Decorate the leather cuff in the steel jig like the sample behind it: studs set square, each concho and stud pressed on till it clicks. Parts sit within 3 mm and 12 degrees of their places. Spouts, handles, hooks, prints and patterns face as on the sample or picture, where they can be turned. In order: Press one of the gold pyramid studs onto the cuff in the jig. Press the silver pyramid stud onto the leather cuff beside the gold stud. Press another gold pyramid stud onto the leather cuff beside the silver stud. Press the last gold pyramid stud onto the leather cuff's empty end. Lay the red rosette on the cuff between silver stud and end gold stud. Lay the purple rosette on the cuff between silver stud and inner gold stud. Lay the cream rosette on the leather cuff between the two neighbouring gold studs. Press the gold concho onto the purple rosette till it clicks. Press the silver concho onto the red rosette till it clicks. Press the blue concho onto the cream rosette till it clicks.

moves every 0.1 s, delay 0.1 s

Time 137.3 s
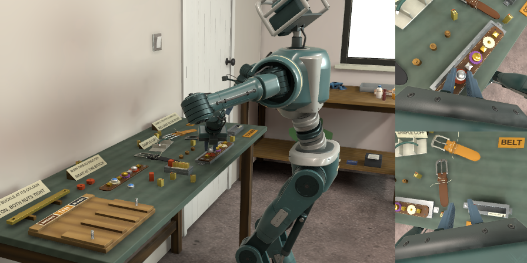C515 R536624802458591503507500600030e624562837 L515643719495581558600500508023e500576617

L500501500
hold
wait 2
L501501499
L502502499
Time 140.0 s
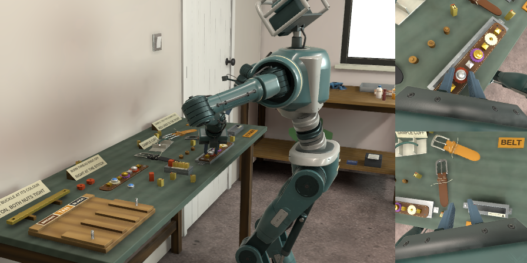C515 R536624802458591503507500600030e624562837 L515646718495582558600500509031e500578617

hold
L500494500
L499487500500499500500
L495477496500495500500e501487495
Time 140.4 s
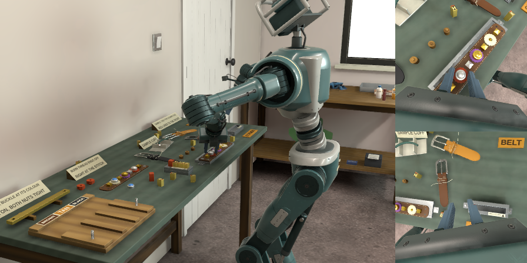C515 R536624802458591503507500600030e624562837 L515643718495582558600500509031e500577617

L487472491499490499504e503482489
L473476481499485498500e510480480
L461484472498482498500
L455493467498481498500
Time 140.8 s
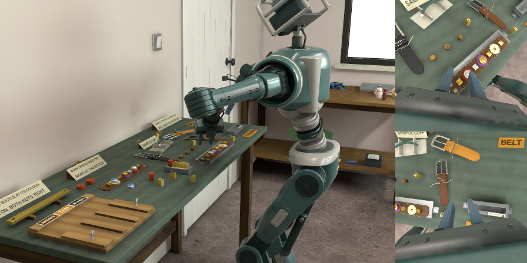C515 R536624802458591503507500600030e624562837 L505634711485583554596498528035e504570609

L453498466498481498500
L452500466498481498500
L453500466498481498500
L455500464498481498500
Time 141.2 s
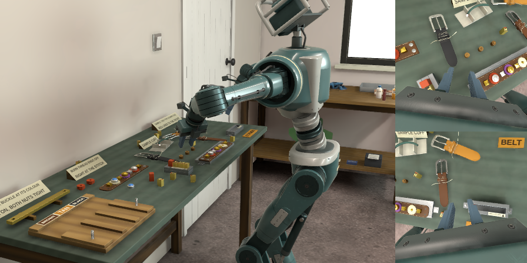C515 R536624802458591503507500600030e624561837 L485633697474585546584497554035e511567600

L456500463498481498500
L458500460498481498500
L461500458498481498500
L464500455498481499500
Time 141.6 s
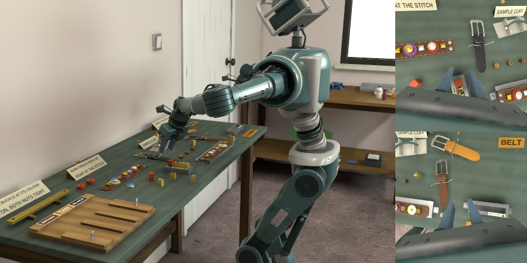C515 R536624802458591503507500600030e624561837 L467633680466587535566496575035e516566596

L467500453498481499500
L470500450498480498500
L472501449498480498500
L474502448498481498500
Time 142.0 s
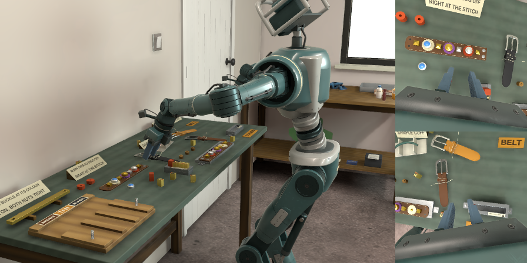C515 R536624802458591503507500600030e624561837 L454634660460589521542497591035e521565592

L476505449498481498500
L479516455498481498500
L483528464498483498500e493501504
L490530479499488499500
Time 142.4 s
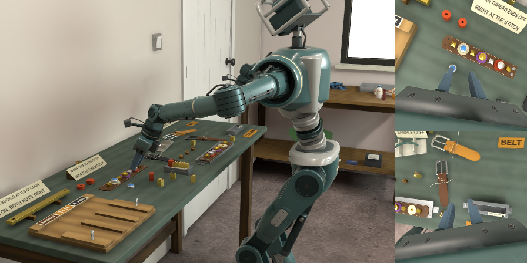C515 R536624802458591503507500600030e624561837 L445638642459591509519499598035e523565591

L496523492499493500500
L500515499
L500506501
L500502500
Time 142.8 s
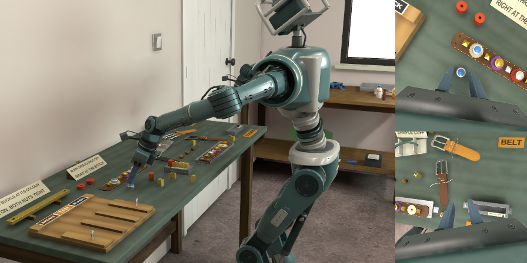C515 R536624802458591503507500600030e624561837 L444647639459591504511500599035e520566593

L500501500
hold
hold
hold
L500502501
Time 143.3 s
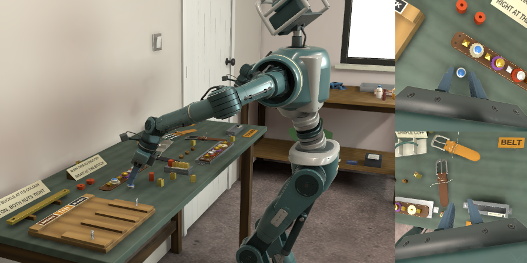C515 R536624802458591503507500600030e624561837 L444647639459591504511500599035e519566594

L499504501
L497508502
L495511502
L496510501
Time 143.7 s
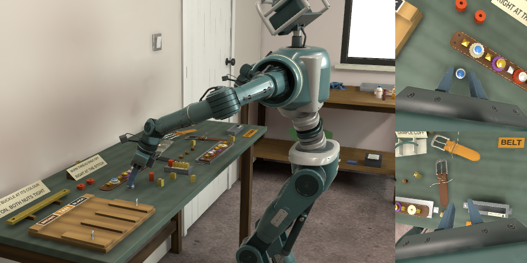C515 R536624802458591503507500600030e624561837 L442650639459591505511500599035e518567595

L497507500
hold
hold
hold
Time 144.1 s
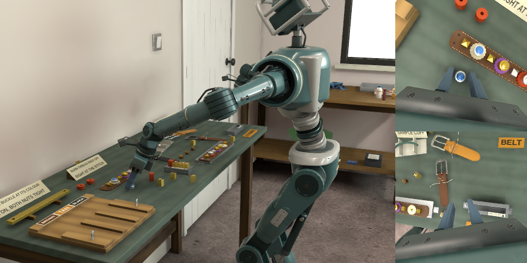C515 R536624802458591503507500600030e624561837 L442652639459591504511500599035e517568596

L500500500500500500465
hold
hold
hold
hold
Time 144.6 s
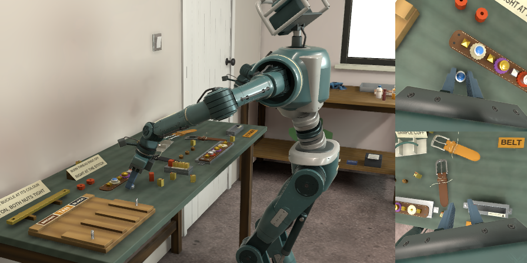C515 R536624802458591503507500600030e624561837 L442652639459591504511500599024e517568596

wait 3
L500494500
L501487501500501500500
L502475503500504500500
L505467506500508500500
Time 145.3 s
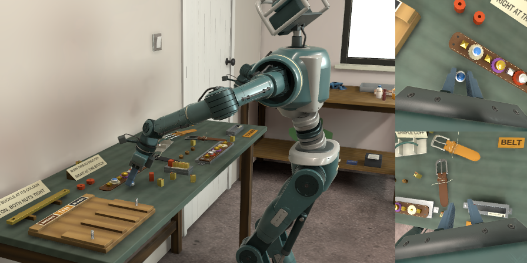C515 R536624802458591503507500600030e624561837 L442647640459591505513500599024e518567594

L514464517500511500500
L523468528500513500500
L529480538500515500500
L532492543500515500500
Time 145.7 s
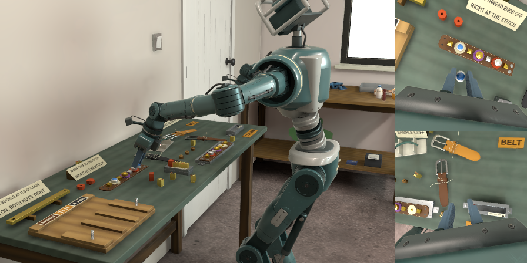C515 R536624802458591503507500600030e624561837 L449634648460591512528500596024e522564592

L534499545500515500500
L535500545500514500500e490500506
L535501545500514500500e487500509
L534500545500515500500e484500512
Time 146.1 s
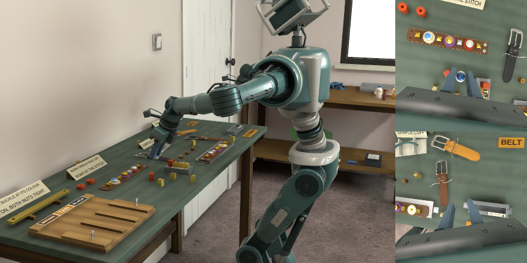C515 R536624802458591503507500600030e624561837 L465633669463591521550500586024e519564594

L534501545500515499500
L534500545500515499500
L535501545500514500500
L535500545500514500500
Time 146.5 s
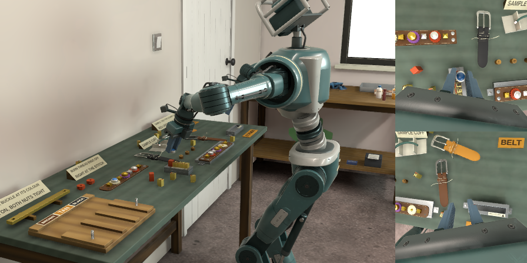C515 R536624802458591503507500600030e624562837 L478633686469591527566500575024e513565599

L535500545500515500500
L535500545500515500500e474504533
L535500545500515500500e474504538
L536501545500515500500e475505543
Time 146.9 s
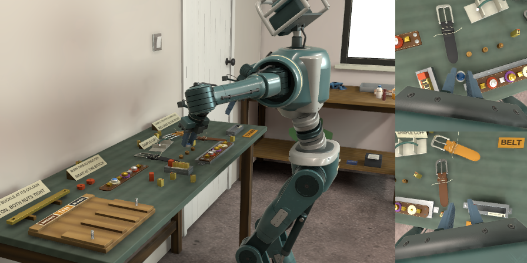C515 R536624802458591503507500600030e624561837 L495633707476591534582500557024e499568616

L535501545500514500500e476504546
Re500500499 L535500545500514499500
L535500544500514499500
L535499544500515500500
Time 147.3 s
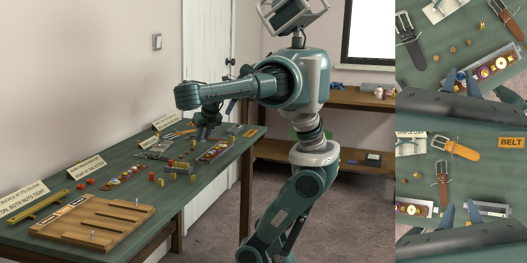C515 R536624802458591503507500600030e624561837 L510634726484591538592500539024e491570637

L536500544501515500500
L535502544501515500500
L533511541500514500500e500509551
L528519536500513500500e503510544
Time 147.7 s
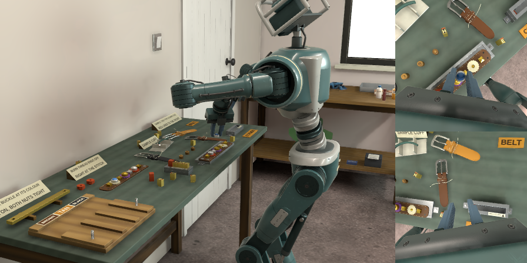C515 R536624802458591503507500600030e624561837 L523634742491591541598500521024e489573654

L518523522500510500500
L507521508
L501513501501502500500
L499506500
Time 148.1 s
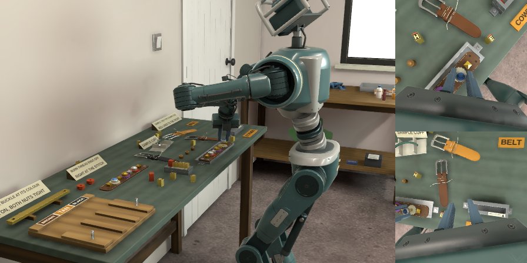C515 R536624802458591503507500600030e624561837 L530643750496591541600500509024e490577666

L499502499
hold
hold
L500500500
hold
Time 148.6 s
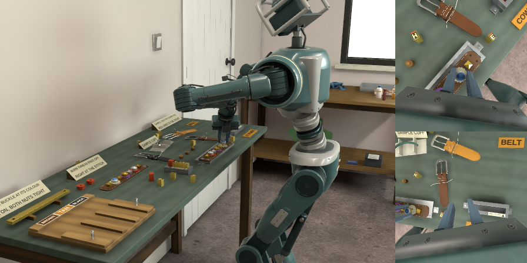C515 R536624802458591503507500600030e624561837 L529644750496591542600500509024e490578666

hold
L499503500
L499506500
L499507500
L500506500
L500506500
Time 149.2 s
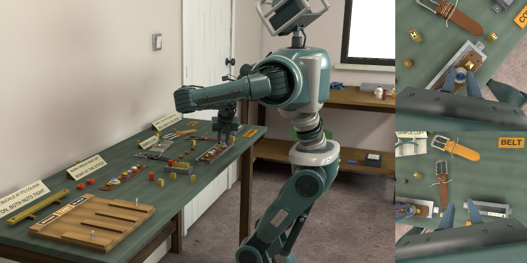C515 R536624802458591503507500600030e624561837 L529646750496591542600500509024e491580666

L500507500
L500510500
L500513500
L500515500
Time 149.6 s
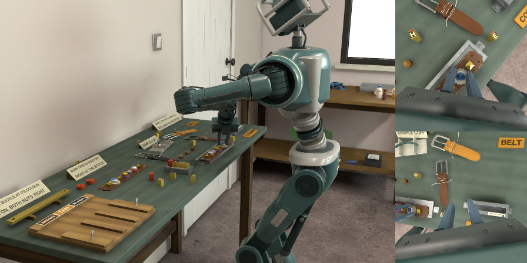C515 R536624802458591503507500600030e624561837 L529647750496590543600500509024e491580665

L500517500
hold
L500518499
hold
hold
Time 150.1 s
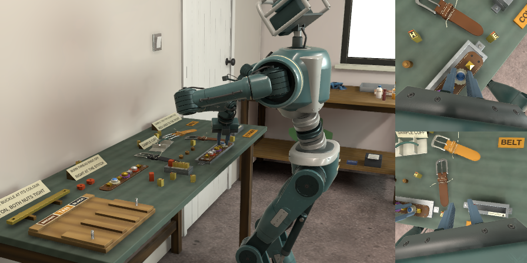C515 R536624802458591503507500600030e624561837 L529647750496590544600500508024e491581665

L500519499
L500520499
L500521499
L500522499
L500523499
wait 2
L500517499
L500511499
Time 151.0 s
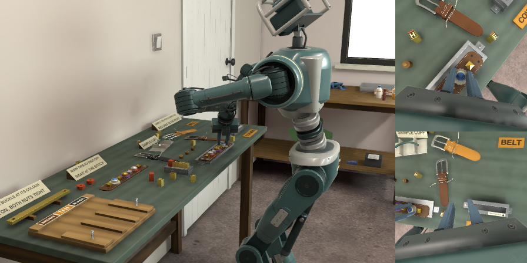C515 R536624802458591503507500600030e624561837 L529647750496589544600500508024e491581665

L500505499
L501501499497500499510
L501500499498500500508
hold
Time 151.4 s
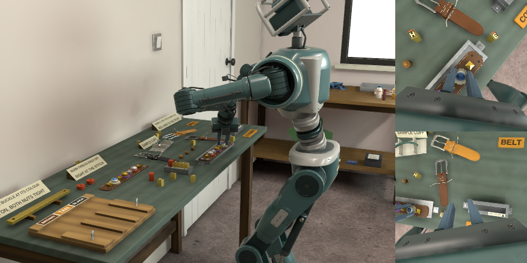C515 R536624802458591503507500600030e624561837 L529647750497591542600500508029e491581666

L500499500500500500500
hold
L499500500
hold
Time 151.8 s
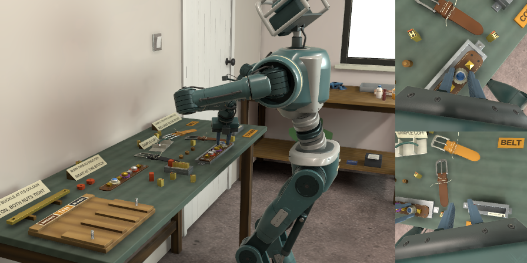C515 R536624802458591503507500600030e624561837 L529646750497591542600500509032e491580666

hold
L500497500e499494502
L500494501
L500492502
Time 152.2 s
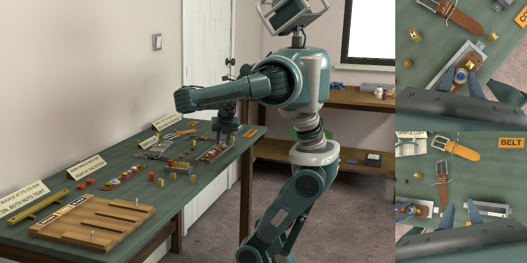C515 R536624802458591503507500600030e624561837 L529646750496591541600500509032e491580666

L501492501
hold
L500499500
hold
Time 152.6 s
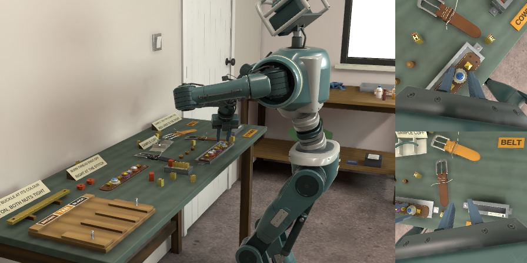C515 R536624802458591503507500600030e624561837 L529643750497591542600500509032e490577666

L500500500500500500478
L500500500
hold
hold
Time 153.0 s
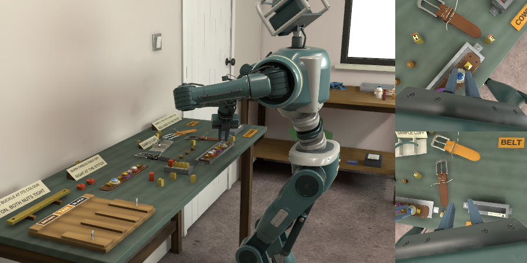C515 R536624802458591503507500600030e624561837 L529643750497591541600500509013e490577666

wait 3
L500501500
L500503500
L500505500
L500506500
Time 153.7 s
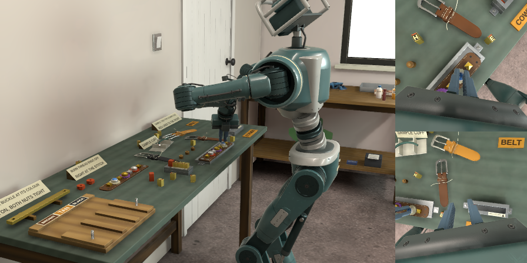C515 R536624802458591503507500600030e624561837 L529643750496591542600500509009e490578666

L500508500
L500511499
L501514499
L501516499
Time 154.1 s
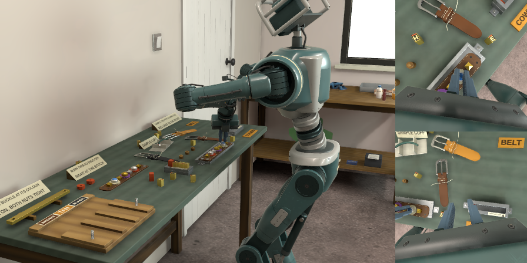C515 R536624802458591503507500600030e624561837 L529644750496590543600500508009e490578666

L501518498
L501519498
hold
hold
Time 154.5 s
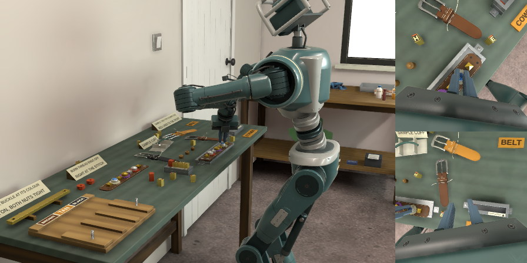C515 R536624802458591503507500600030e624561837 L529644750496590544600501508009e491579666

L502514498
L502508498497500499540
L502495498498500499540
L502480498499500499540
L497462493500500500536e495475492
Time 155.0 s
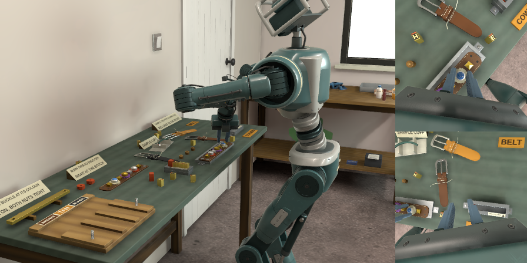C515 R536625802458591503507500600030e624561837 L529642750497591542600500508029e490579666

L493457483e494468481
L487467470
L483481461
L483492460
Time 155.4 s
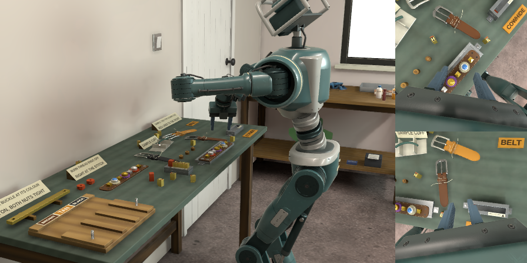C515 R536624802458591503507500600030e624561837 L525627741496591542600500509060e488568657

L485498466
L490501476
L494501485
L497501493
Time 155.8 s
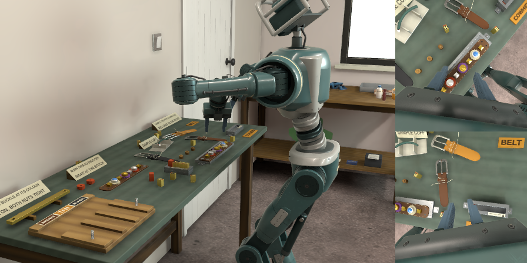C515 R536624802458591503507500600030e624561837 L520626728497591542600500509060e490566639

hold
hold
hold
L500500500
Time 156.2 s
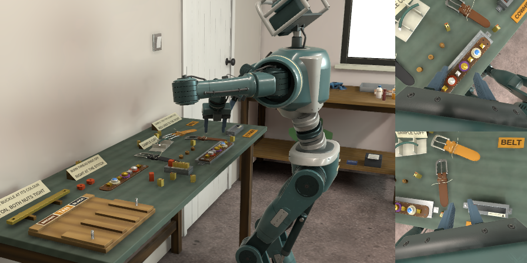C515 R536624802458591503507500600030e624561837 L519626727497591542600500509060e491566637

hold
hold
hold
hold
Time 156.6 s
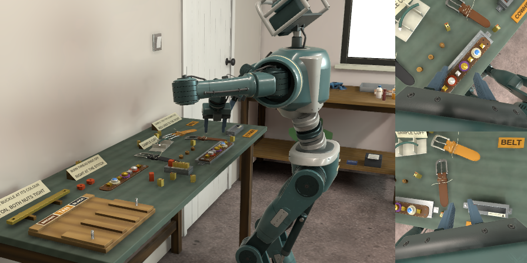C515 R536624802458591503507500600030e624561837 L519626727497591542600500509060e491566637

done
